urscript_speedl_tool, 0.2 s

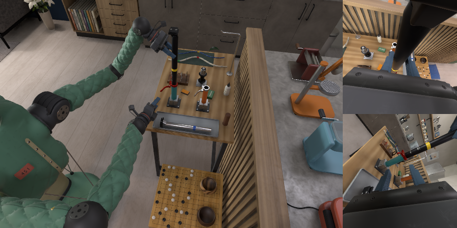R -79 874 772, 42 15 90, 28 -96 3, 50. L 17 668 930, 78 58 -25, -30 0 -95, 31. Camera 1051, 0 78 62, 100 0 0

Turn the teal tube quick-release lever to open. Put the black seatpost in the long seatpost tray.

speedl(in_tool([-0.053, 0.018, -0.165, 0.38, -0.23, 0.74]), a=5) # right
rq_move(138) # right
speedl(in_tool([0.162, 0.018, -0.103, 0.02, -0.02, -0.41]), a=5) # left
rq_move(254) # left
